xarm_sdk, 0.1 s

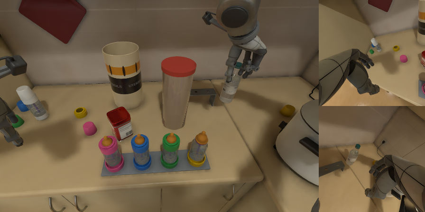R 506 -360 284, 0 0 -100, 26 -97 0, 49, tips 13 18 134, 26 84 135, 7 84 135, -11 44 71. L 423 248 278, 0 -2 -100, -80 -60 1, 64, tips 12 -11 134, 26 -91 136, 7 -91 135, -11 -43 71. Base. Head -13 42. Camera 136 -19 546, 72 -17 -67, -22 -97 0
right.set_servo_cartesian([505.8, -360.1, 284.3, -179.8, 0.0, 15.0])
right.set_gripper_position(405)
right.move_thumb(13.3, 18.1, 133.8)
right.move_index(25.8, 83.8, 135.1)
right.move_middle(6.6, 83.6, 135.3)
right.move_ring(-10.8, 43.8, 71.4)
left.set_servo_cartesian([422.5, 248.4, 277.6, 179.5, -0.9, -53.3])
left.set_gripper_position(527)
left.move_thumb(12.0, -10.6, 134.2)
left.move_index(25.8, -91.1, 135.6)
left.move_middle(7.0, -91.1, 135.2)
left.move_ring(-10.6, -43.3, 71.2)
base.move(0.0, 0.0, 0.0)
head.move(-13.0, 42.0)

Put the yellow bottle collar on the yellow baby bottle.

right.set_servo_cartesian([506.1, -359.7, 283.9, -179.8, 0.0, 15.0])
right.set_gripper_position(403)
right.move_thumb(13.4, 17.8, 133.8)
right.move_index(25.8, 84.0, 135.2)
left.set_servo_cartesian([424.8, 301.9, 279.8, 179.9, 0.1, -43.8])
left.move_thumb(11.9, -10.7, 134.2)
left.move_index(25.8, -91.2, 135.6)
left.move_ring(-10.6, -43.3, 71.3)
head.move(-12.9, 42.0)
